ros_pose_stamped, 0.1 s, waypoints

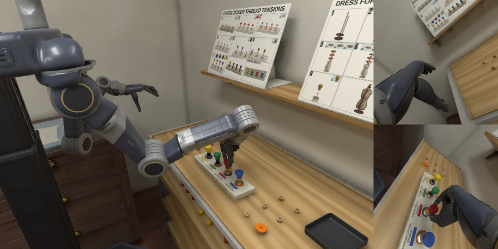R 521 -178 90, 0 0 -100, 23 97 0, 12, tips 14 28 124, 15 65 125, 6 45 63, -10 43 56, -22 42 51. L 399 351 201, 50 0 -87, -87 0 -50, 96, tips 15 12 123, 21 -106 124, 4 -106 125, -13 -107 122, -28 -104 102. Base. Camera 93 -819 589, 36 84 -41, 90 -43 -8
right_pose: {position: {x: 0.5212, y: -0.1780, z: 0.0898}, orientation: {x: 0.113, y: 0.994, z: -0.001, w: 0.002}}
right_gripper: {position: 0.0119}
right_thumb: {thumb_x: 0.0136, thumb_y: 0.0278, thumb_z: 0.1238}
right_index: {index_x: 0.0150, index_y: 0.0648, index_z: 0.1253}
right_middle: {middle_x: 0.0065, middle_y: 0.0446, middle_z: 0.0626}
right_ring: {ring_x: -0.0101, ring_y: 0.0432, ring_z: 0.0557}
right_little: {little_x: -0.0219, little_y: 0.0421, little_z: 0.0509}
left_pose: {position: {x: 0.3989, y: 0.3512, z: 0.2012}, orientation: {x: -0.682, y: 0.684, z: -0.184, w: 0.181}}
left_gripper: {position: 0.0960}
left_thumb: {thumb_x: 0.0150, thumb_y: 0.0120, thumb_z: 0.1231}
left_index: {index_x: 0.0211, index_y: -0.1057, index_z: 0.1242}
left_middle: {middle_x: 0.0040, middle_y: -0.1062, middle_z: 0.1253}
left_ring: {ring_x: -0.0125, ring_y: -0.1069, ring_z: 0.1216}
left_little: {little_x: -0.0282, little_y: -0.1044, little_z: 0.1022}
base: {forward: 0.0000, left: 0.0000, turn_left: 0.000}

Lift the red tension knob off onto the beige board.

right_pose: {position: {x: 0.5215, y: -0.1790, z: 0.0891}, orientation: {x: -0.162, y: 0.987, z: -0.001, w: 0.001}}
right_gripper: {position: 0.0000}
right_thumb: {thumb_x: 0.0156, thumb_y: 0.0437, thumb_z: 0.1192}
right_index: {index_x: 0.0179, index_y: 0.0472, index_z: 0.1199}
right_ring: {ring_x: -0.0102, ring_y: 0.0435, ring_z: 0.0555}
right_little: {little_x: -0.0212, little_y: 0.0412, little_z: 0.0515}
left_pose: {position: {x: 0.3990, y: 0.3512, z: 0.2011}, orientation: {x: -0.683, y: 0.685, z: -0.180, w: 0.179}}
base: {forward: -0.0004, left: 0.0000, turn_left: 0.000}
